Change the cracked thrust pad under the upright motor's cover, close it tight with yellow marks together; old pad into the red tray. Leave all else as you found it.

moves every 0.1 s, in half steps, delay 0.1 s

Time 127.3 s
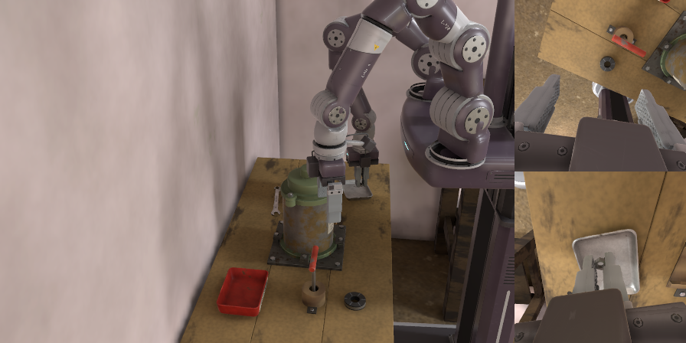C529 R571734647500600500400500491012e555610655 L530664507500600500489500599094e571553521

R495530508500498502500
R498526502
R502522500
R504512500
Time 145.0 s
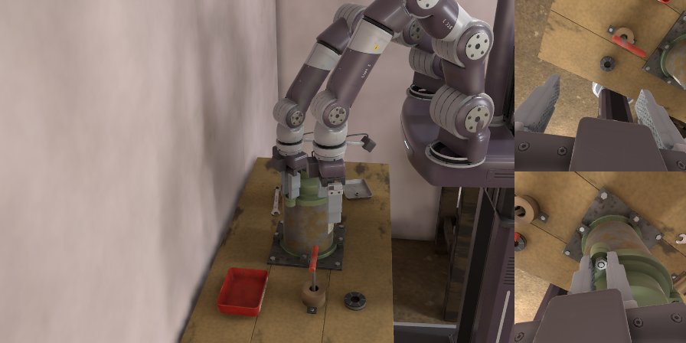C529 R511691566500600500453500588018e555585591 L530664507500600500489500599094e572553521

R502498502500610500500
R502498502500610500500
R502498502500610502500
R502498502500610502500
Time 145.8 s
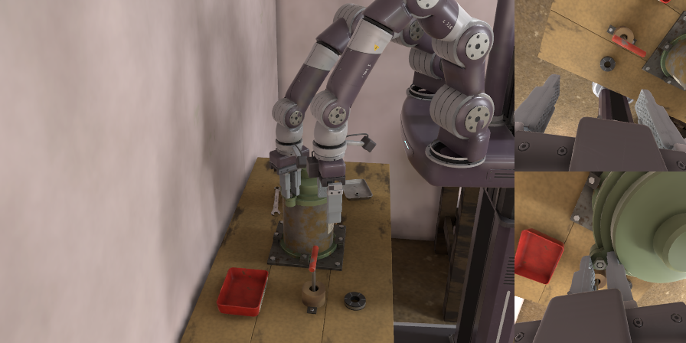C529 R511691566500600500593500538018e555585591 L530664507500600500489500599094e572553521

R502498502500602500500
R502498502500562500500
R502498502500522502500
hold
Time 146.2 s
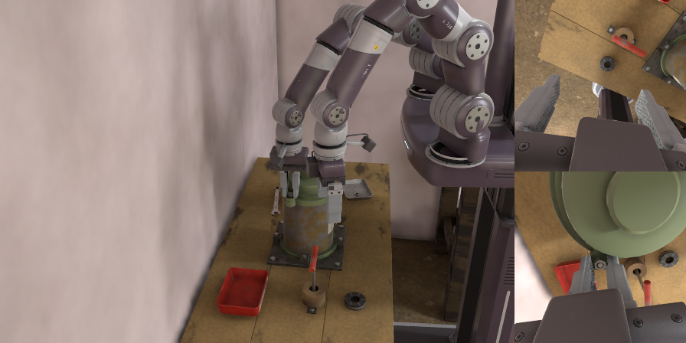C529 R511691566500600500598500480018e555585591 L530664507500600500489500599094e572553521

hold
R502500502500476500482
R502500502500450500500
R504498502500424498500
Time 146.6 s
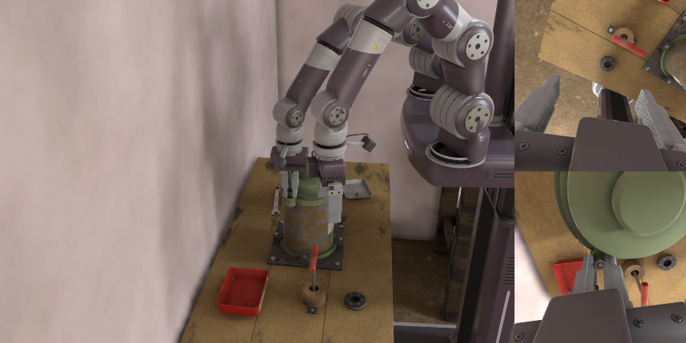C529 R511691566500600500600500492013e555585591 L530664507500600500489500599094e572553521

R504498502498408498500
R504498502498402500500
R504498502500398500500
R502498502500400500500
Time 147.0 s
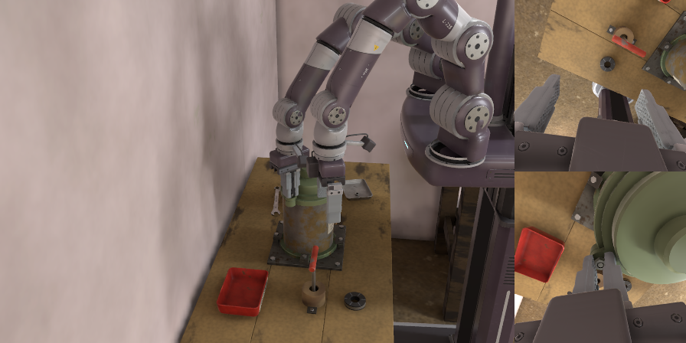C529 R511691566500600500582501558012e555585592 L530664507500600500489500599094e572553521

R502498502500400500500
R502498502500400500500
R502498502500398500500
R502498502500400500500
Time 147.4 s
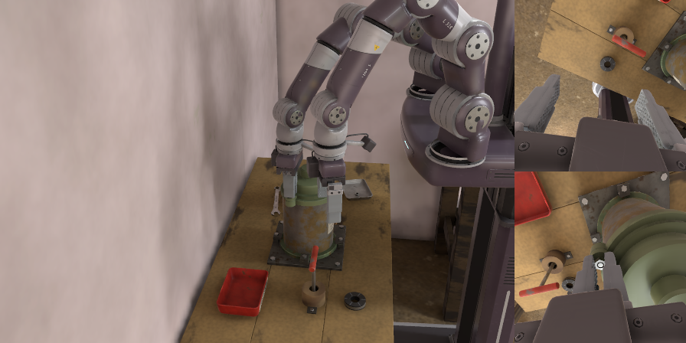C529 R511690566500600500518500598012e555585592 L530664507500600500489500599094e572553521

R502498502500400500500
R504498502500398500500
R504498502500400500500
R504498502500400500500
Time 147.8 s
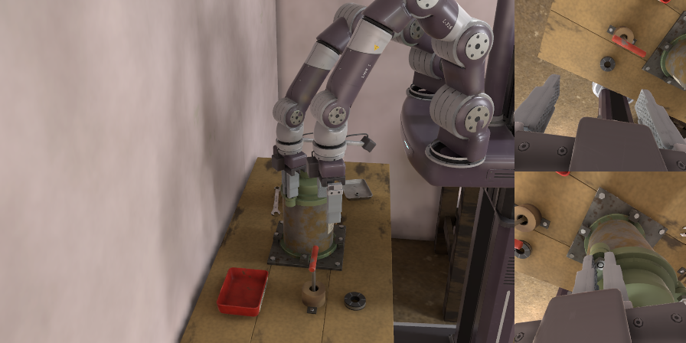C529 R511690566499600500444500583012e556585592 L530664507500600500489500599094e572553521

R504498502500400500500
R504498502500398500500
R504498502500398500500
R504498502500398500500
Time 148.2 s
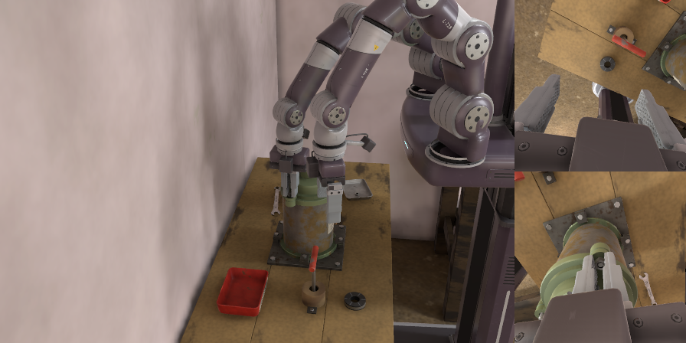C529 R511690566500600500402500520012e556585592 L530664507500600500489500599094e572553521

R504498500500400500500
R504498500500400500500
R504498500500400500500
R504498502500400500500
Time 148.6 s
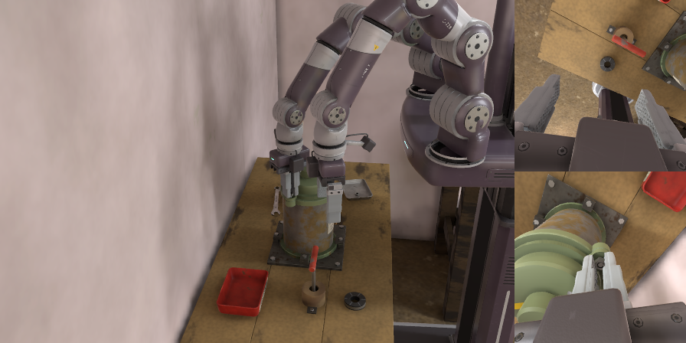C529 R511690566500600500416500446012e556585592 L530664507500600500489500599094e572553521

R504498502500398500500
R504498502500400498500
R504498502500400498500
R504498502500398500500
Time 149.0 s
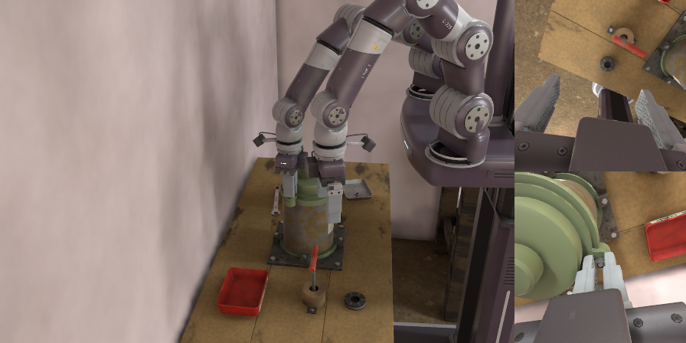C529 R511690566500600500477500403012e556585592 L530664507500600500489500599094e572553521

R504498502498406500500
R504498502498444500500
R504498502500480500500
hold
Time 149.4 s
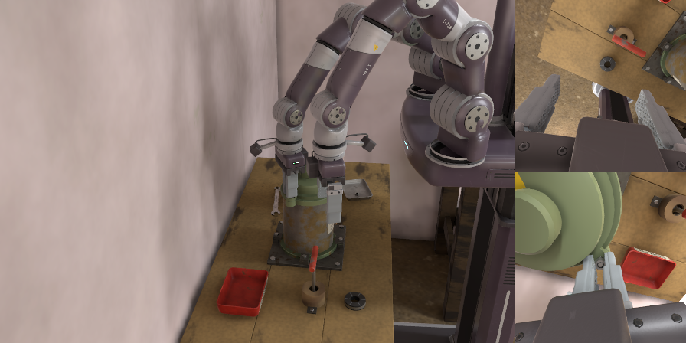C529 R511690566500600500531500405012e556585592 L530664507500600500489500599094e572553521

hold
R504498502500524500510
R504498502500552500506
R504498502500578500500
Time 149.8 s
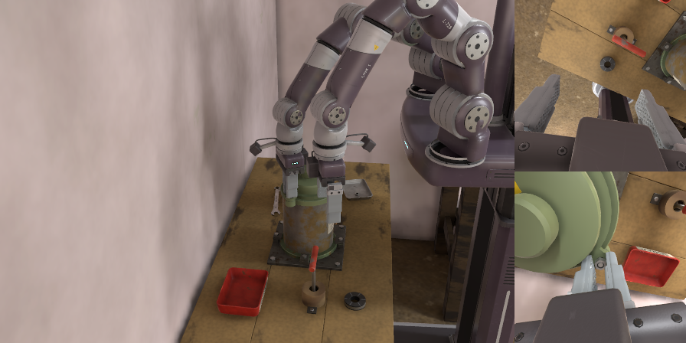C529 R511690566500600500520500402023e556585592 L530664507500600500489500599094e572553521

R502498502500600500500
R502498502500608500500
R502500502500610500500
R502498502500610500500
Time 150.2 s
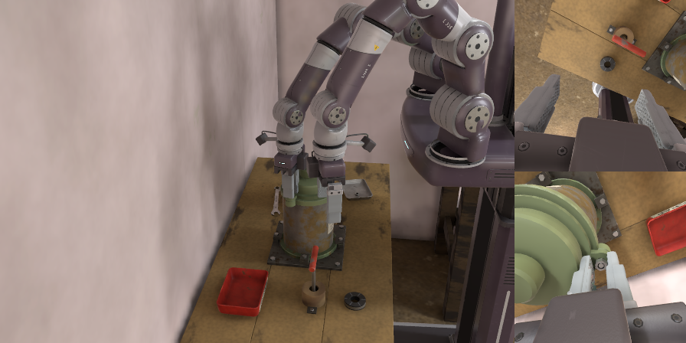C529 R511690566500600500448500415018e556585592 L530664507500600500489500599094e572553521

R502498502500608500500
R502498502500610500500
R502498502500610500500
R502498502500608500500
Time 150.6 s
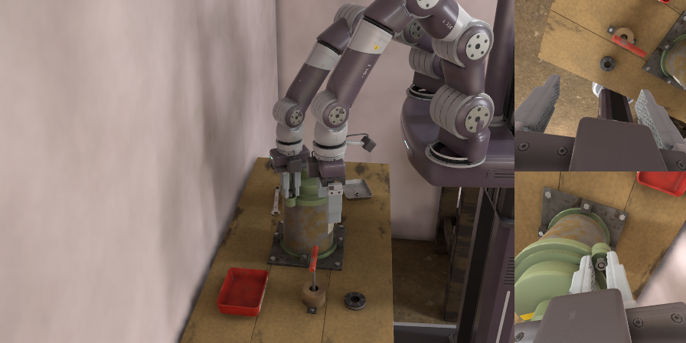C529 R511690566500600500402500482018e556585592 L530664507500600500489500599094e572553521

R502498502500608500500
R502498502500610500500
R502498502500610500500
R502498500500608500500
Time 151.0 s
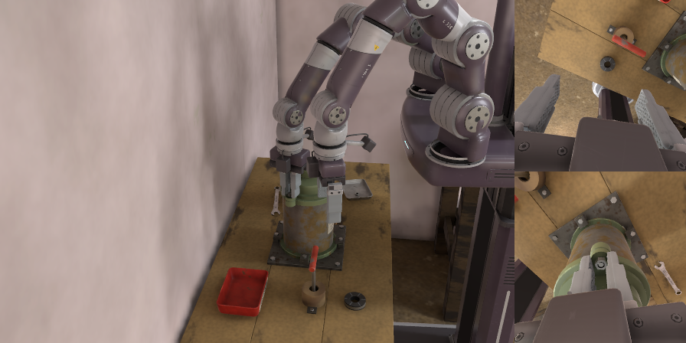C529 R511690566500600500421500561018e556585592 L530664507500600500489500599094e572553521

R502498500500608500500
R502498502500610500500
R502498502500610500500
R502498502500608500500
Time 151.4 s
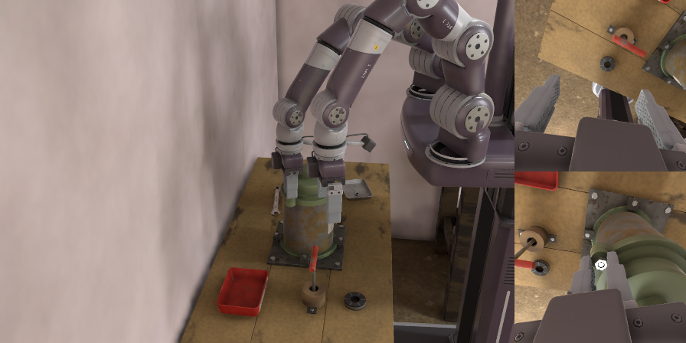C529 R511690566500600500493500600018e556586592 L530664507500600500489500599094e572553521

R502498502500608500500
R502498502500608500500
R502498502500610500500
R502498502500610500500
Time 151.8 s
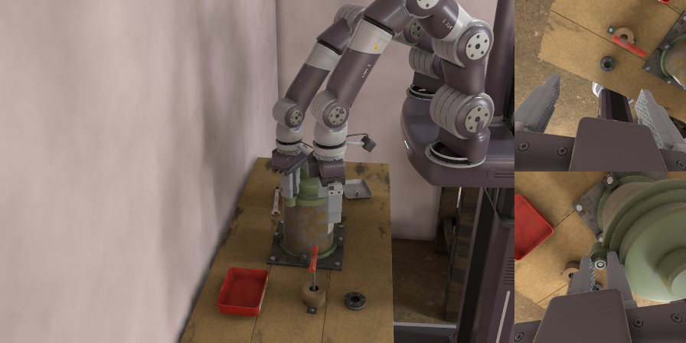C529 R511690566500600500568500573018e556586592 L530664507500600500489500599094e572553521

R502498502500610500500
R502498502500610502500
R502498502500602502500
R502498502500564500500
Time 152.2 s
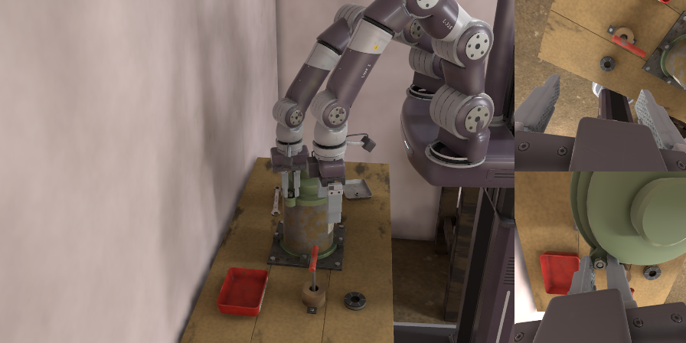C529 R511690566500600500600500498018e556586592 L530664507500600500489500599094e572553521

R502498502500522500500
hold
hold
R502498502500476500482
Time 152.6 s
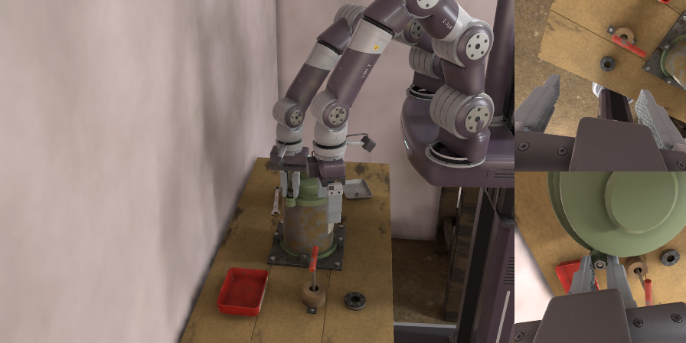C529 R511690566500600500598500479018e556586592 L530664507500600500489500599094e572553521

R502498502500450500500
R504498502500426500500
R504498502500408500500
R504498502500400498500
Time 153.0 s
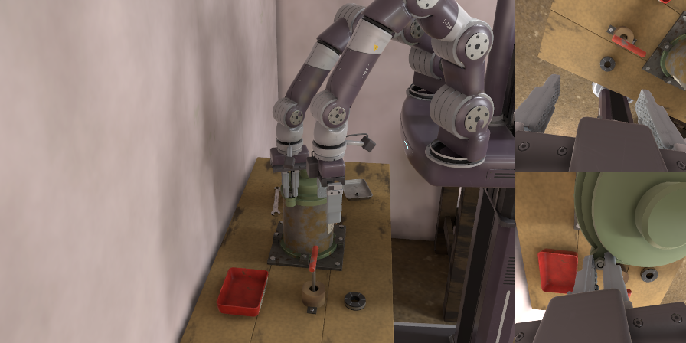C529 R511690566500600500597501523012e556586592 L530664507500600500489500599094e572553521

R504498502500398498500
R504498502500398500500
R504498502500400500500
R504498502500400498500
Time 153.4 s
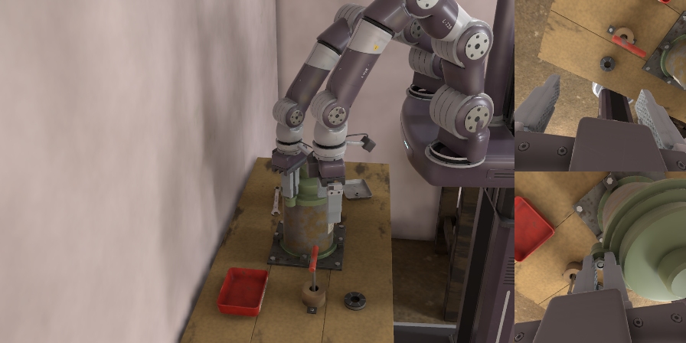C529 R511690566499600500554500584012e556585592 L530664507500600500489500599094e572553521

R502498502500400498500
R502498502498400500500
R502498502498400500500
R502498502500400500500
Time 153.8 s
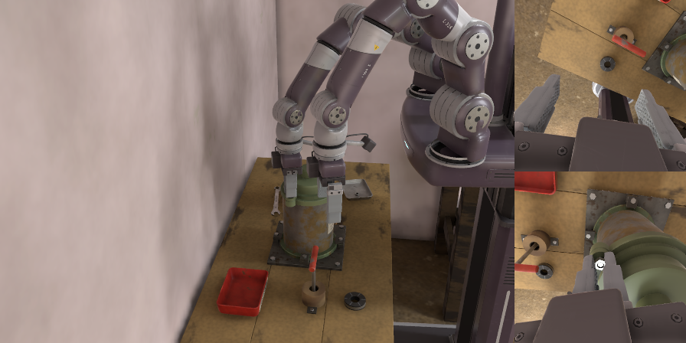C529 R511690566500600499480501598012e556586592 L530664507500600500489500599094e572553521

R504498502500400500500
R504498502500398500500
R504498502500398500500
R504498502500400500500
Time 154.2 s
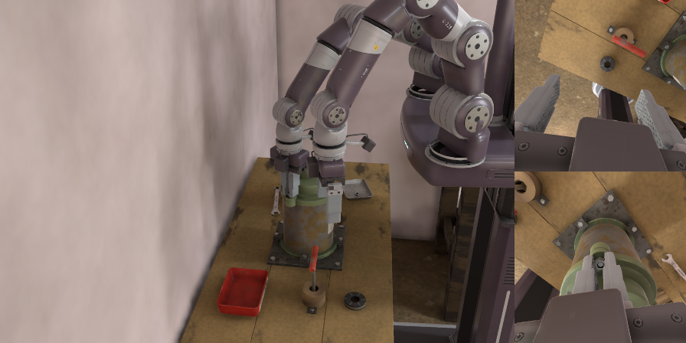C529 R511690566500600500417500556012e556585592 L530664507500600500489500599094e572553521

R504498502500398500500
R504498502500398500500
R504498502500400500500
R504498502500400498500
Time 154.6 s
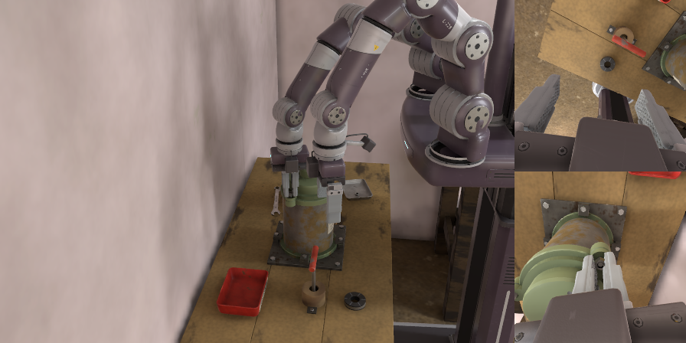C529 R511690566500600500402500482012e556585592 L530664507500600500489500599094e572553521

R504498502500400498500
R504498502500400500500
R504498502500400500500
R504498502498398500500
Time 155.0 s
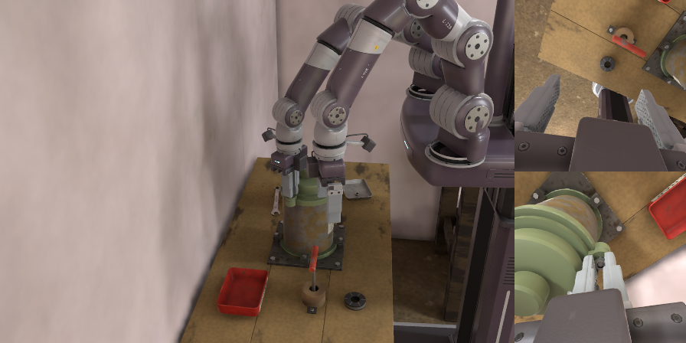C529 R511690566500600500442500419012e556586592 L530664507500600500489500599094e572553521

R504498502498398498500
R504498502500400498500
R504498502500406500500
R504498502500442500500
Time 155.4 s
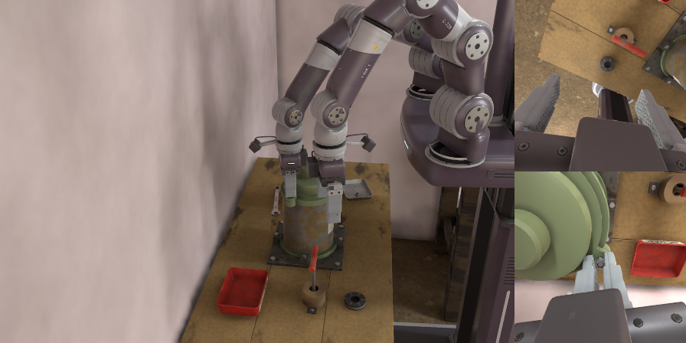C529 R511690566500600500515500401012e556586592 L530664507500600500489500599094e572553521

hold
hold
hold
R504498502500524500510
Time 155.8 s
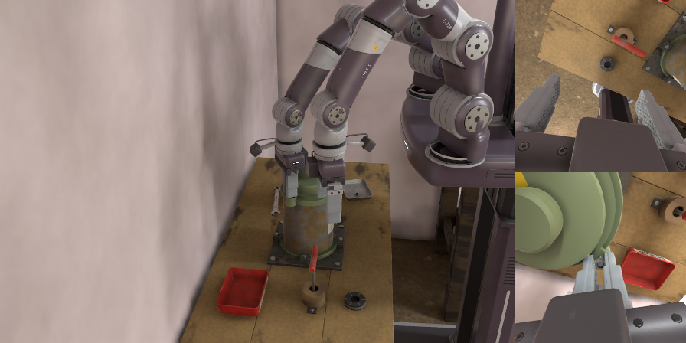C529 R511690566500600500532500405012e556586592 L530664507500600500489500599094e572553521

R504498502500550500506
R504498502500578500500
R502498502500600500500
R502498502500608500500
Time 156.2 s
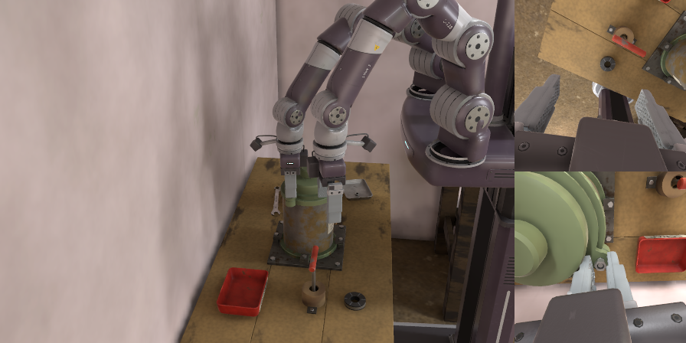C529 R511690566500600500487500401018e556586592 L530664507500600500489500599094e572553521

R502498502500608500500
R502498502500610500500
R502498502500610500500
R502498502502610500500
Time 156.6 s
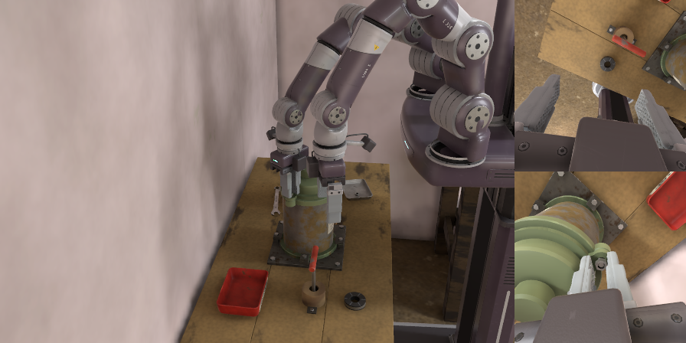C529 R511690566500600500418500443018e556586592 L530664507500600500489500599094e572553521

R502498502502610500500
R502500502500610502500
R502498502500608502500
R502498502500608500500
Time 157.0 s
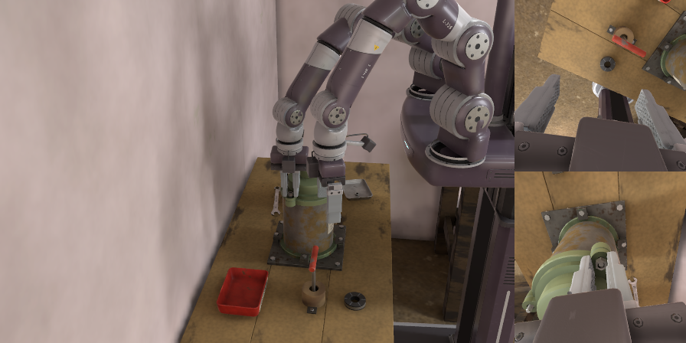C529 R511690566500600500403500523018e556586592 L530664507500600500489500599094e572553521

R502498502500610500500
R502498502500610500500
R502498502500610500500
R502498502500608500500
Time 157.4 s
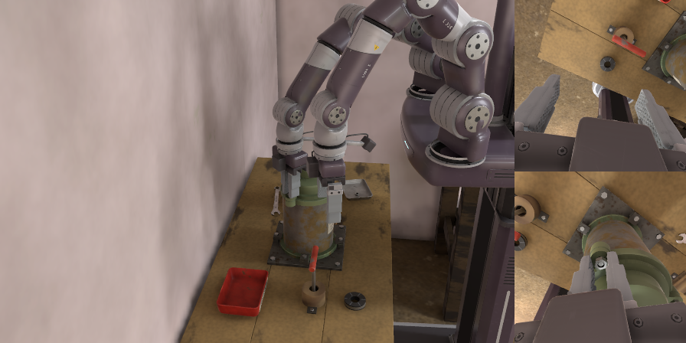C529 R511690566500600500452500588018e556586592 L530664507500600500489500599094e572553521

R502498502500610500500
R502498502500610500500
R502498502500608500500
R502498502500610500500
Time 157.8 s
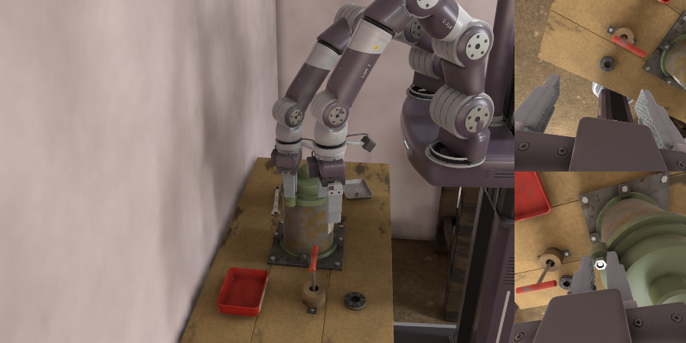C529 R511690566500600500534500594018e556586592 L530664507500600500489500599094e572553521

R502498502500610502500
R502498502500608502500
R502498500500608500500
R502498502500610500500
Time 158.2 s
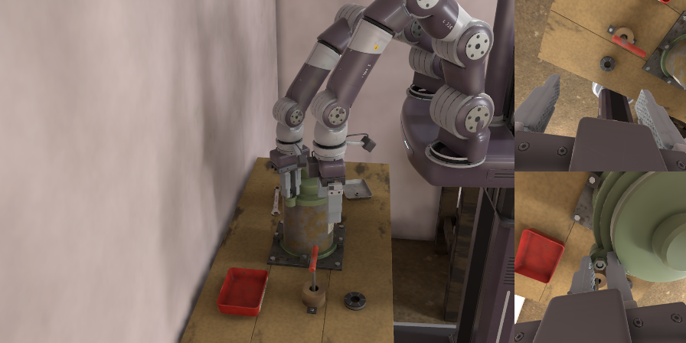C529 R511690566500600500592500539018e556586592 L530664507500600500489500599094e572553521

R502498502500602500500
R502498502500562500500
R502498502500522500500
hold
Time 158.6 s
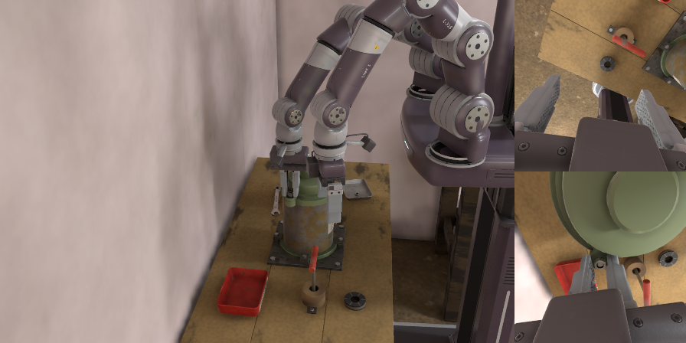C529 R511690566500600500598500480018e556586592 L530664507500600500489500599094e572553521

hold
R502498502500476500482
R502498502500450500500
R504498502500422500500
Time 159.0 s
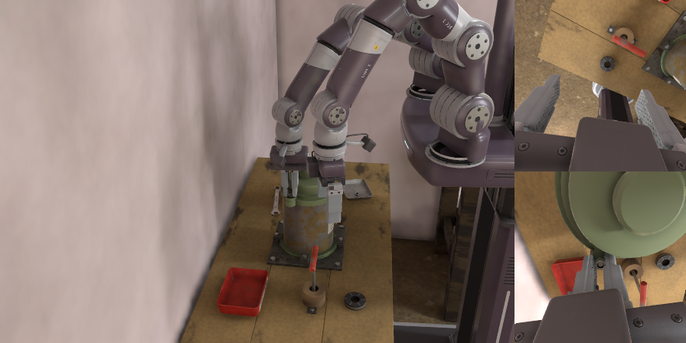C529 R511690566500600500600500492013e556586592 L530664507500600500489500599094e572553521

R504498502500400500500
R504498502500392500500
R504498502498392500500
R504498502498392498500
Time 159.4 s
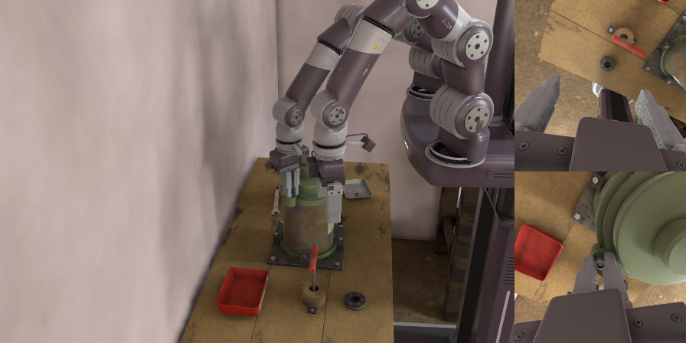C529 R511690566500600500578500562012e556586592 L530664507500600500489500599094e572553521

R504498502500392498500
R504498502500392500500
R504498502500392500500
R504498502500392500500
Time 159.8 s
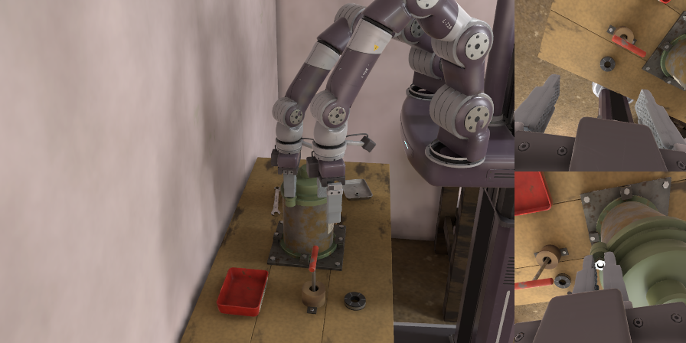C529 R511690566500600500507500600012e556586592 L530664507500600500489500599094e572553521

R504498502500390500500
R504498502500390500500
R504498502500392500500
R504498502500392498500
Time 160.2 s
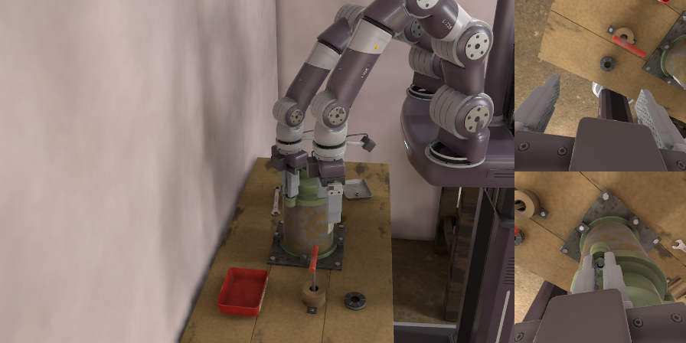C529 R511690566499600500430500571012e556585592 L530664507500600500489500599094e572553521

R504498502500392498500
R504498502500390500500
R504498502500392500500
R504498502500390500500
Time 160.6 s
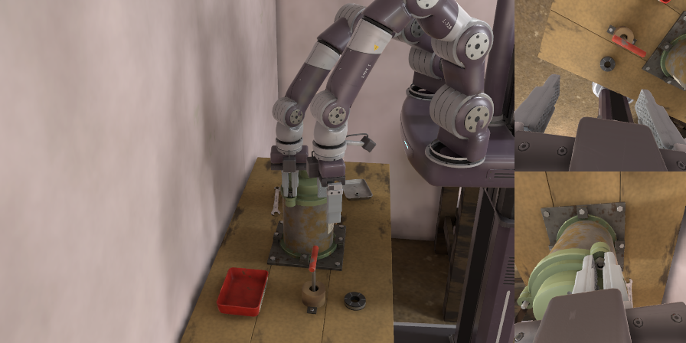C529 R511690566500600500400500496012e556586592 L530664507500600500489500599094e572553521

R504498502500392500500
R504498502500390498500
R504498502500390498500
R504498502498392500500
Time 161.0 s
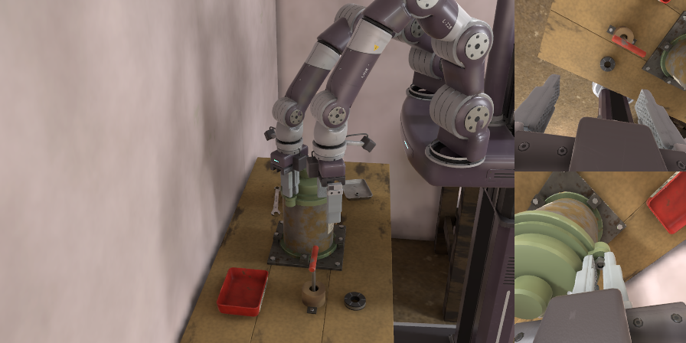C529 R511690566500600500436500423012e556586592 L530664507500600500489500599094e572553521

R504498502498392500500
R504498502500392500500
R504498502500398500500
R504500502500436498500
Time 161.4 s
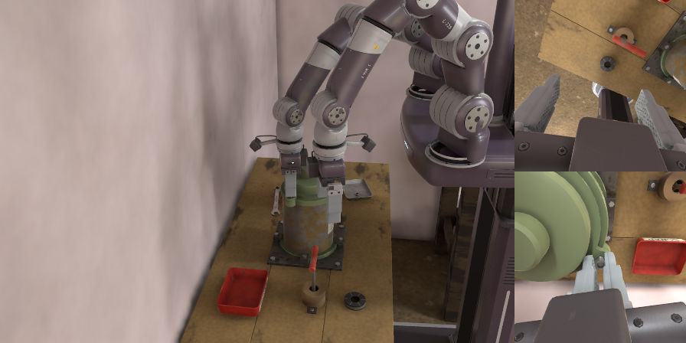C529 R511690566499600500513500401012e556585592 L530664507500600500489500599094e572553521

hold
R504500502500498500500
hold
hold
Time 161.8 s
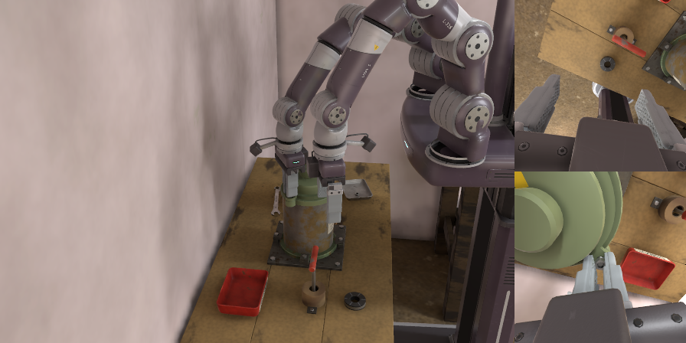C529 R511690566500600500531500405012e556586592 L530664507500600500489500599094e572553521

R504500502500524500510
R504500502500552500506
R504498502500578500500
R502498502500600500500
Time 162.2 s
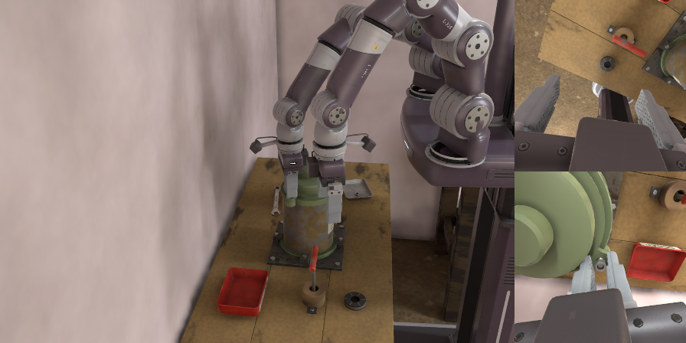C529 R511690566500600500505500400018e556586592 L530664507500600500489500599094e572553521

R500498502500608500500
R502498502500610500500
R502498502500608502500
R502498502500610502500
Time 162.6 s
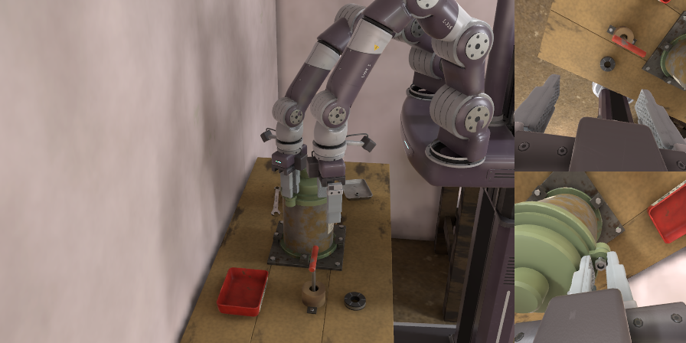C529 R511690566500600500431500428018e556586592 L530664507500600500489500599094e572553521

R502498502500610500500
R502498502500608500500
R502498502500610500500
R502498502500608500500
